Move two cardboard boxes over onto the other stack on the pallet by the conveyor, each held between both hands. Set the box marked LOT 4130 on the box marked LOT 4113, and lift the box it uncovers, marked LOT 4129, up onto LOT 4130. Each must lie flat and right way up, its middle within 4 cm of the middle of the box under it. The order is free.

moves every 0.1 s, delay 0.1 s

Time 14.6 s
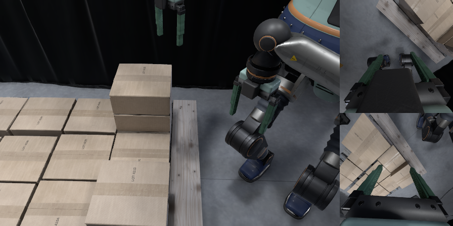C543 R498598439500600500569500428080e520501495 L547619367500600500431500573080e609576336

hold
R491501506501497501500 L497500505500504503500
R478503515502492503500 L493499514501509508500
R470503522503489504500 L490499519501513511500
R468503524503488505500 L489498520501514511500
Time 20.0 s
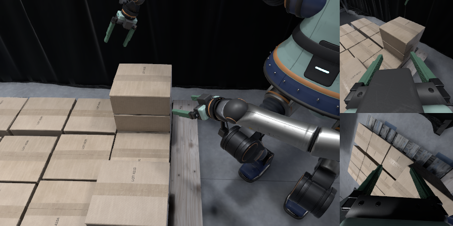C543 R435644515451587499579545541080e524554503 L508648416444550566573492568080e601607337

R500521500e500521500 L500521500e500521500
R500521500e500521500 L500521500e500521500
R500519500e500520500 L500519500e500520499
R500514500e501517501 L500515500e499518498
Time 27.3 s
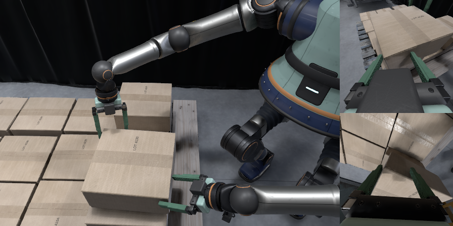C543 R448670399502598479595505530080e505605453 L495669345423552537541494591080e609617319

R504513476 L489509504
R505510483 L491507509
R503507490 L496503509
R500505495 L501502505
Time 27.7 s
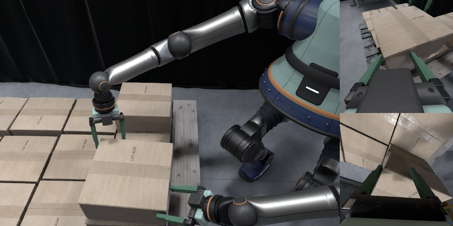C543 R446675394501598478595506531080e505606445 L494675340422551536540496591080e607620324

R495502500 L506501498
R491502506 L510501493
R492501507 L508501493
L503499497
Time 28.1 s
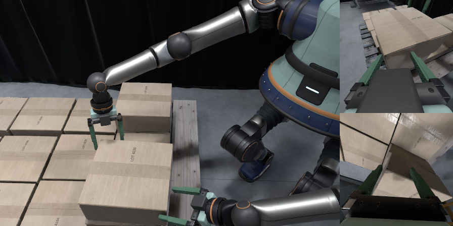C543 R444677395503597475595505531080e505605441 L496675339422550537540494591080e610622323

hold
hold
R497498521503501503500 L514501501499502498500e512496485
R495496543506501506500 L529502504498503497500e523494473
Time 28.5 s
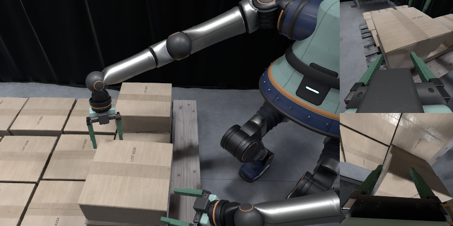C543 R443677396503597475595505531080e505605440 L497675338422550538540494591080e611622322

R496496555507502508500e502500558 L530503510498504496500
R497499557507502508500 L524504518498504495500
R498502557506501506500 L517506523498504496500
R498503558506501506500 L512507525499504496500
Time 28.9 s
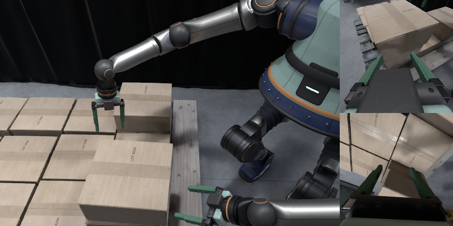C543 R441676417492598485595513529080e506605463 L508676343427555540544494590080e619619313

R499504558506501506500 L508506528499503496500
R499505558506501506500 L506506530498503497500
R498505558505501506500 L505507531498503497500
R499506556505501505500 L503507532499503496500
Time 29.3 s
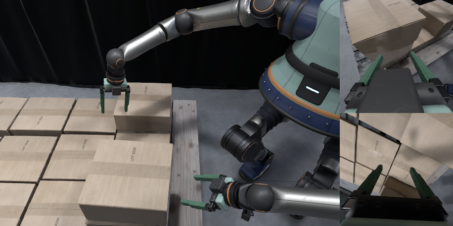C543 R441678445481598495594520529080e513599485 L513680356432561542549494587080e615615313

R499507558505502505500 L502507533499503496500e483495508
R499507556505502505500 L502508533498503497500
R498507558505501506500 L502508534498503497500
R498508558506501506500 L502508534499503496500
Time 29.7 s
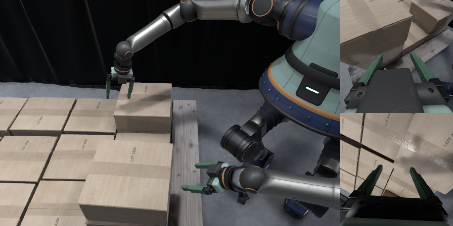C543 R441680467475597502593524529080e516594492 L514683368437564543552494585080e610614316

R498508557506501505500 L502509532498502497500
R498508557505501505500 L504509532498502497500
R498508556505501506500 L505508531499503496500
R498509556506501506500 L506508530499503496500
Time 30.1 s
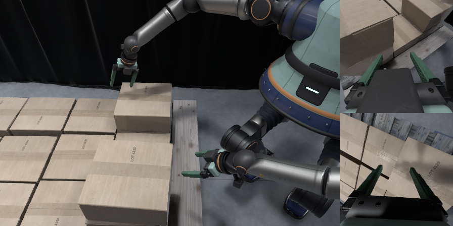C543 R440684492467594510591529530080e519588497 L515687383442568544555493583080e606618323

R496508554506501506500 L509509528498503497500
R496507546505501505500 L510508523498503497500
R498505528503501503500 L506504513
L502501504
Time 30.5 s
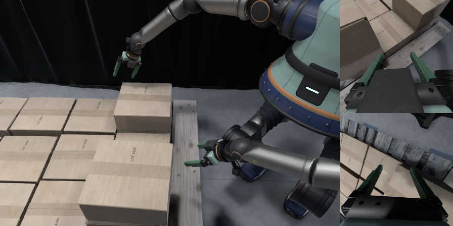C543 R439687515459590517589535531080e520591498 L518690395447572545558492581080e603620329

hold
L500500500
R500502500501500500500
R501511503502501500500 L499503501
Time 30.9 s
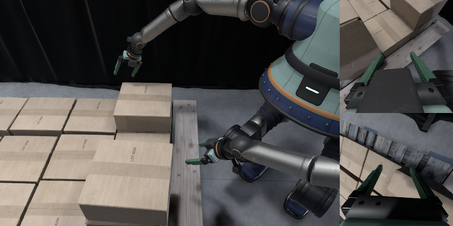C543 R439688517458589518588535531080e520592498 L519691396448573545558492581080e603621330

R502522505503502500500 L499505501
R501527504503501500500 L499505502
R502527501502501499500 L499504501
R503527499502501499500 L499504501
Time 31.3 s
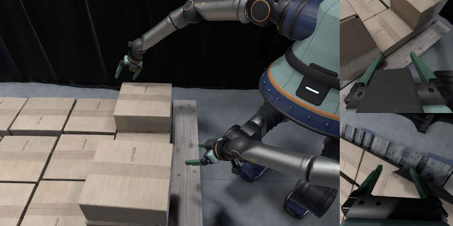C543 R439696519459588522589534531080e520600495 L519692397448573545558492581080e603621331

R504524498503501500500 L499504501
R506518493502501499500 L499505501
R509510489501501498500 L499505501
R512503481497500497500 L499505502501500500500
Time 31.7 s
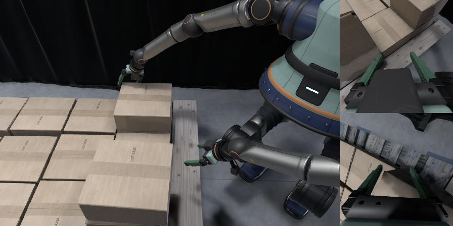C543 R441706517460588525590532531080e520610488 L518694397448573545558492581080e603622333

R517501475494499495500e499480514 L499504501
R513501478495499496500 L499503501
R506502490498500498500 L499501500
hold
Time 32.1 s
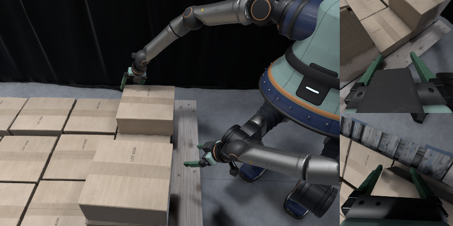C543 R446706510464591521591529530080e520603493 L518696398448572545558491581080e602622334

hold
hold
R512501479494500495500 L499503500
R523500460488500491500 L499507501
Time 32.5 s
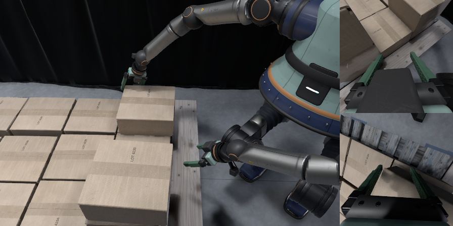C543 R446706510465592520591528530080e520603493 L517696398448572545558491581080e602622334

R528499451485500489500 L499508503
R528500451485500489500 L498508503
R528499451485500489500 L498508503501501500500
R528498452484500488500 L498509502
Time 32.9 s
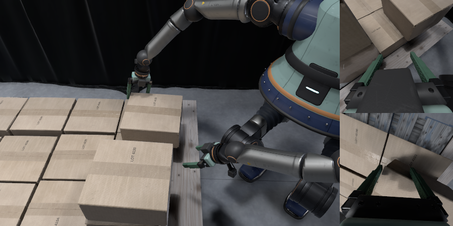C543 R458706490480598500595520525080e521597496 L517699399448572546559491580080e601623337

R525497454484501489500 L498508502e497500507
R522497457485501491500 L498507502e497500507
R518498463487500492500 L498506501e497500506
R513498471490498494500 L499505502e497499505
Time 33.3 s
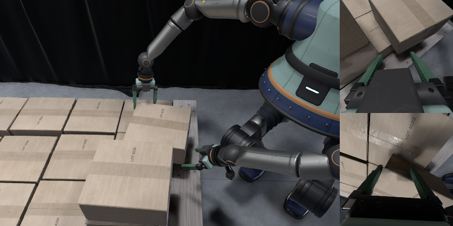C543 R468705471494597478597511521080e521596497 L516703399448572546559491580080e600624340

R506499484494498496500
R502499494
hold
hold
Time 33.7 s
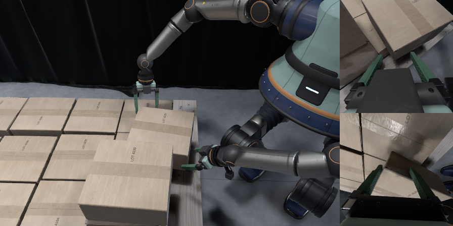C543 R470704466499596471597508523080e521598497 L516704400448572546559491580080e600624341

hold
Le496495499
Le493491499
R500499499499499500500 L499500503501500500500
R498500499498497501500 L496501513502498498500
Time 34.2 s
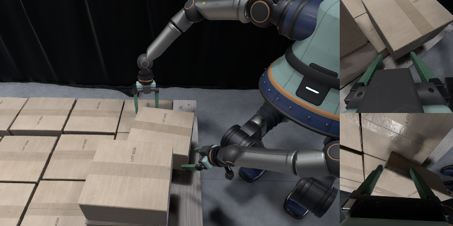C543 R470704466499596471597508523080e521598497 L516704400448572546559491580080e598622341

R498500499497495501500 L495501521503497497500
R499500498 L497500521
R503500496 L499501514e494497511
R508501491500501500500 L500500508500499500500e496496505
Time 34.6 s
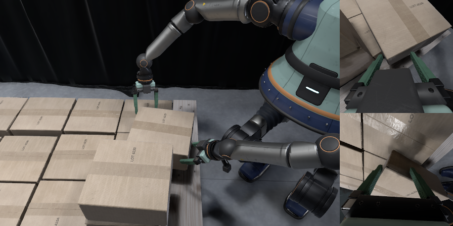C543 R470704465499595469596510527080e521599497 L514704407449572547556487582080e596622348

R512501486499502500500 L501500505500498500500e499500502
R514501483498504499500 L503499506501498500500e502503500
R515501483497505498500 L502497508502497500500
R514499483497505497500 L501493511503496500500
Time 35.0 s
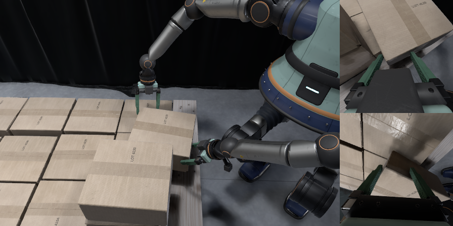C543 R472703464496596471596511525080e521596498 L515705406447573544554489584080e596622347

R513493484497505497500 L499487513503496500500
R511482486 L496475514
R509473488 L493464515
R508469487 L492460514
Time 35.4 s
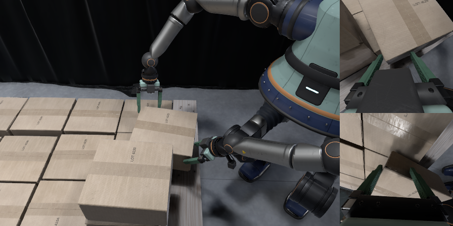C543 R474697463495596472597511522080e520587499 L517699405448575541551489585080e598621341

R508472488 L492462514
R508484488 L491474514
R509495488 L492486514
L493491514504498503500
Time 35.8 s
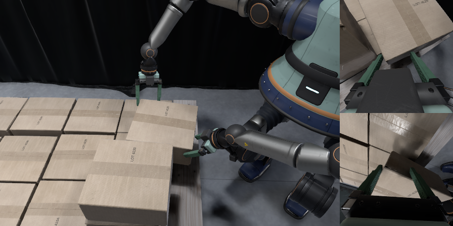C543 R473689463495596472597511522080e520579500 L517692405448575541551488585080e597619337

hold
hold
hold
R508490488 L492480514
R508479488 L492469514
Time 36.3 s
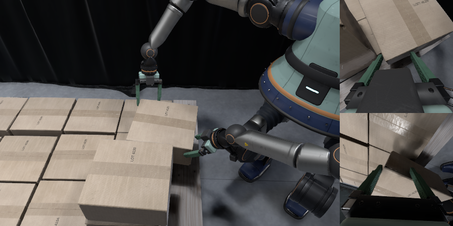C543 R474689463495596472597511522080e520578499 L517692405448575541551488585080e598619337

R508469488495502497500 L491459514
R509464488 L492456514
R508457488 L492448514
R508451488 L493442514e491480492
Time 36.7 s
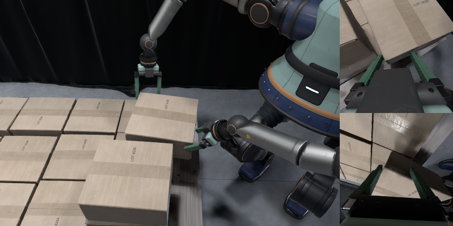C543 R474678463495596472597511522080e519566498 L517680405448575541550488586080e597615333

R509448488 L493439514
R509447488e519468504 L493438514
R508448487e522474507 L492439512
R507449482e520480507 L491440507
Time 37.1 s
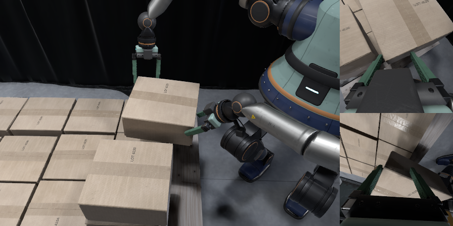C543 R473656462495596472597511522080e525549497 L517658406448575540550488586080e594605327

R503459467e509492503 L486451492
R497472452e495501496 L481465477
R493487442e482509489 L477479467
R492495438e476514485 L475486463
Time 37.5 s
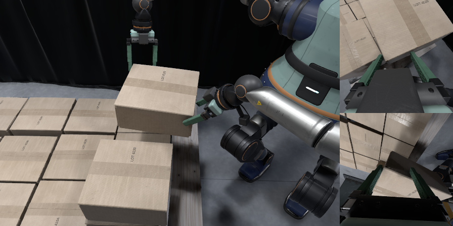C543 R470639454495596472597511521080e528543497 L514641397448575541550488586080e594595321

R491499437e474516481 L474492462
R491499439495501498500e474514476 L474493464504499504500
R490499438e475509469 L473493462
R490499436e476504461 L473494462
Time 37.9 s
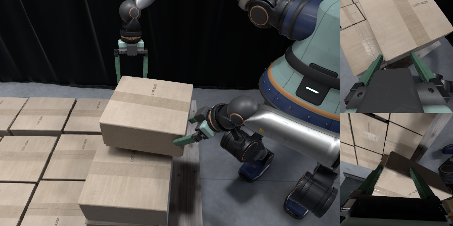C543 R463639433496596473597510520080e517548487 L506640376449575542551487585080e599594315

R490498436e479501456 L473495461
R490496436 L473494462503498504500
R492496443 L476494470
R494498450495500499500 L478495477
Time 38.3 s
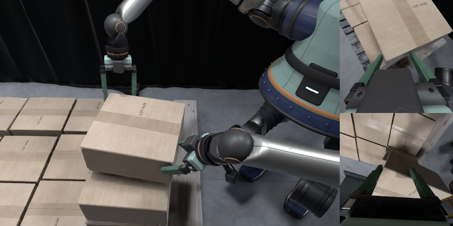C543 R455640411496596473598510520080e507549468 L498641353449574543552487584080e599595315

R498503458 L481501486
R500509465 L483507493
R503511475e494514490 L487509503
R505510483e496512498 L490508510
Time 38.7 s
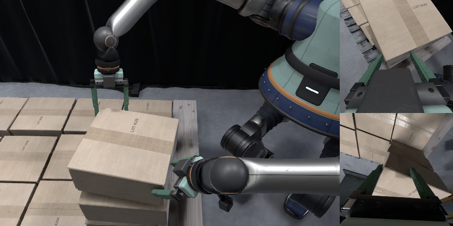C543 R451644398496596473598510520080e503553455 L494644340449574543552487585080e596596320

R503506491 L494503511
R499502495 L499501506
R495501502 L504501500
R491502508 L508501494
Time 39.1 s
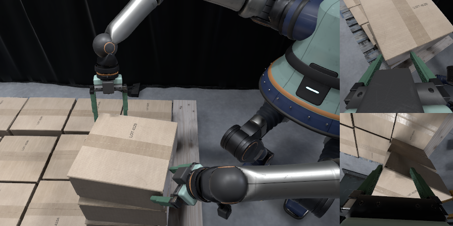C543 R451647397497596471597509520080e501557455 L493647339446573543551488585080e596598320

R492501509 L507501492
R496500504
hold
hold
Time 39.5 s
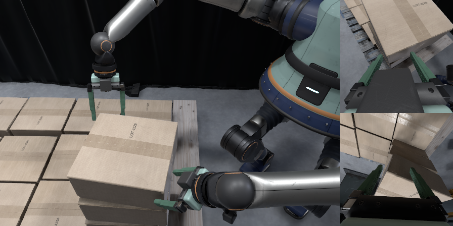C543 R448648399497595469598510520080e501559457 L495648337446572543551487585080e599599318

R500492515 L516498496
R500484530 L533495493e535503468
R501477539 L544491494e544500463
R501477542 L545487499e544497468
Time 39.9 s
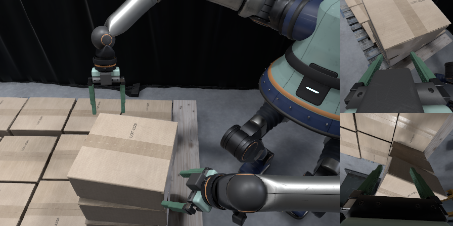C543 R448644406497595469598510519080e503558463 L502647335445572543550487585080e606600311

R502476543 L544482502e542494474
R504477540 L541480504e537491479
R503485525 L526486504
L510496502
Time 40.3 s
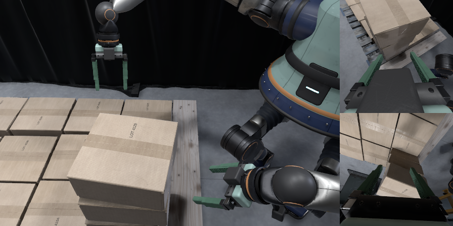C543 R449634424496595468598510519080e509555479 L521640336445572543550487586080e624598298

L501500500
hold
R500500500
hold
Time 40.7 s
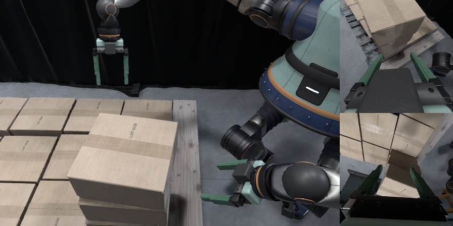C543 R449633426497595469598510519080e509556480 L523639336446572543551487585080e626597297

hold
hold
hold
hold
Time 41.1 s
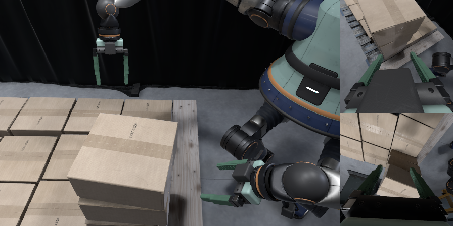C543 R449633426497595469598510519080e509555480 L523639336446572543551487585080e626597298

hold
hold
hold
hold
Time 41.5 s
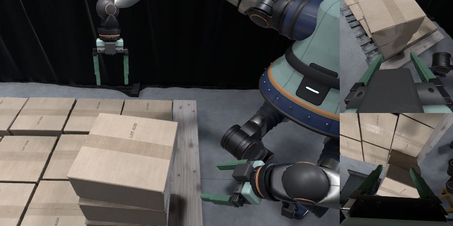C543 R449633426497595469598510519080e509555480 L523639336446572543551487585080e626597298

done
